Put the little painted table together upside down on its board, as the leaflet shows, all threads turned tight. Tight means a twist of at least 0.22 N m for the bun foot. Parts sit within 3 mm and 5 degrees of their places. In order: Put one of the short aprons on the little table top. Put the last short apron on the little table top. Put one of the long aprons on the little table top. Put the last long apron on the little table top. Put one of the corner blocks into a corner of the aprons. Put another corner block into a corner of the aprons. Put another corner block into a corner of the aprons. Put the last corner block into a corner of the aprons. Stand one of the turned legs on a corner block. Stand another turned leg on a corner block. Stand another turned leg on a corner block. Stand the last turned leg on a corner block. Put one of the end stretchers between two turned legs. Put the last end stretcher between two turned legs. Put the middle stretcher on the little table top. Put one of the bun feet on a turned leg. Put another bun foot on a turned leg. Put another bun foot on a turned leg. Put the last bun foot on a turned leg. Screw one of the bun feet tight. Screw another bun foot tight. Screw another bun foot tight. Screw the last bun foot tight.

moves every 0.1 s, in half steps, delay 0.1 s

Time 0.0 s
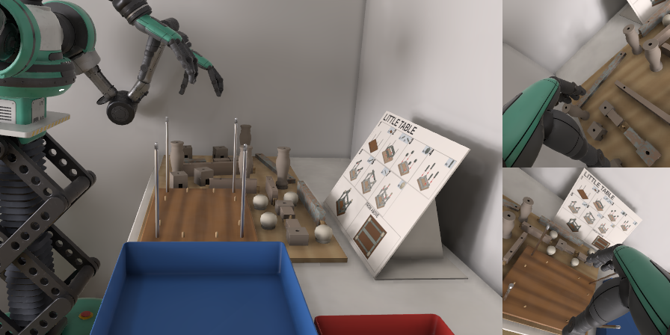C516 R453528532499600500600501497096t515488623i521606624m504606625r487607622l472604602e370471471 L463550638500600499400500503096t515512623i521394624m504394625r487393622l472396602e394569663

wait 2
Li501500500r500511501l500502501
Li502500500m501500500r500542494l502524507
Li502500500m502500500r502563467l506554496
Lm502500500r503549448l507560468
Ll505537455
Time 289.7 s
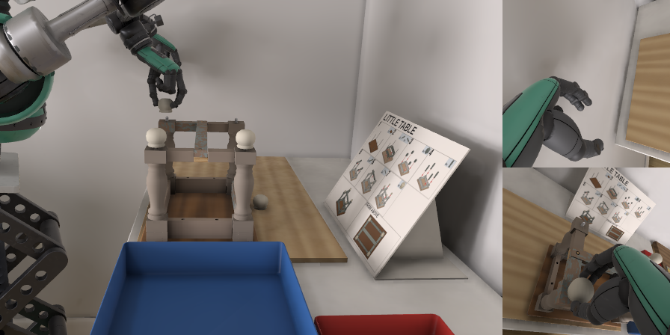C516 R449547556499600500599501483033t516521625i521569626m504568625r491540566l479539560e450482480 L432539665500600500429499430053t515488625i524420626m506419626r490460566l478461560e332512634

R504510498
R500510500
R499510498
R499510498
R500508500
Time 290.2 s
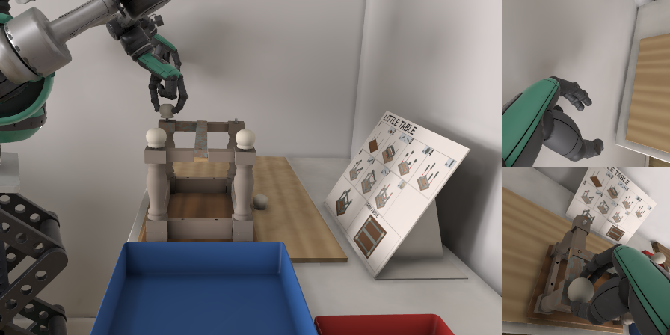C516 R450550555500600500599500483033t516521625i521569626m504568625r491540566l479539560e451483480 L432539665500600500429499430053t515488625i524420626m506419626r490460566l478461560e332512634

R500506500
hold
hold
R500502500500538500500
R502502499501576502500e480502558
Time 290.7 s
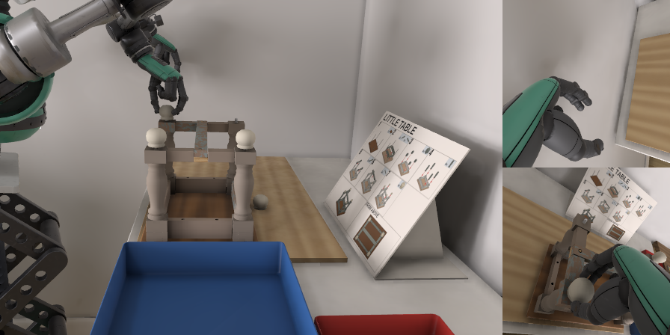C516 R450550555500600500598500481033t516520625i521569626m504568625r491540566l479539560e451483480 L432539665500600500429500430053t515488625i524420626m506419626r490460566l478461560e332512634

R502504499499594503500e467492566
R499504498498596501500e458482561
R501502497498598501500e460488556
R501502497500592500500e491522542
R501502497500558500500
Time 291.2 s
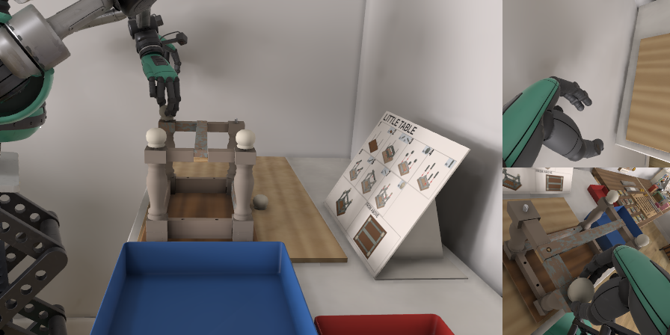C516 R449550555500600500551500414033t515520625i521569626m504568624r491540566l479539560e443481495 L432539665500600500429500430053t515488625i524420626m506419626r490460566l478461560e332512634

hold
hold
hold
Rt500503500i500500499m500500501 L517498485500504500500
Rt499500500i500499500m500499500 L538498472500508500500
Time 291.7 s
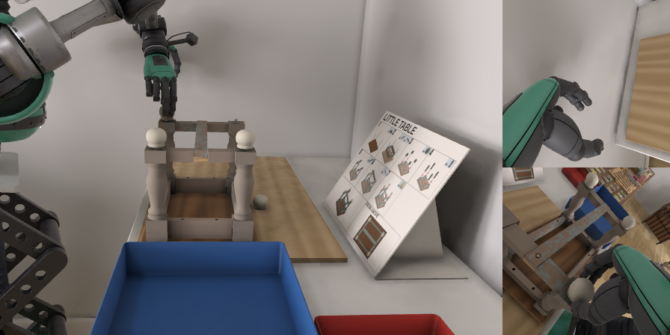C516 R449550555500600500536500407033t515520625i521569626m504568624r491540566l479539560e444485497 L432539665500600500429500430053t515488625i524420626m506419626r490460566l478461560e332512634

R502500499t500499500i500501500m500501500 L558498458500514500500
R502496499t500499499i500501500m500502499 L571496448500518500500
R500486500t500499500i500502500m500503500 L577496442500518500500
R501474497t500498500i499503500m500503500 L577498442502518499500e560478497
R503460492t500494500i500510500m500508501e487474491 L575496443501518497500e557478496
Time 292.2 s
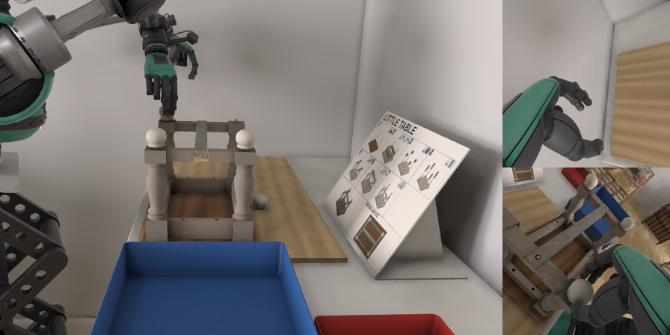C516 R449549555500600500536500407038t515517625i521571626m504571625r491540566l479539560e444484497 L449539652499600500420499441053t515488625i524420626m506419626r490460566l478461560e344508635

R512454483i502510500m501509501e476454482 L573496444499518498500e560482492
R537468461t500497499e477446464 L573496444500518500500e565486488
R561488437m501504500e493454446 L573496444500518500500e564486486
R572500423e514476434 L563498451500516500500
R576500421i501500499e523490430 L548496465501512497500
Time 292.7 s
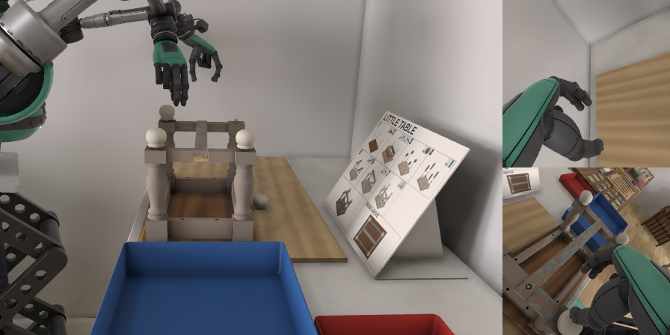C516 R458542545500600500535500406053t514512624i523581626m505581625r491540566l479539560e440474489 L468538637499600500411499455053t515488625i524420626m506419626r490460566l478461560e361504632

R572502423m501500500e524498432 L525500482
R568500427e519500436
R557500438e515502447 L498498501500500500500
R542500452e511504462
R523500474e504502480
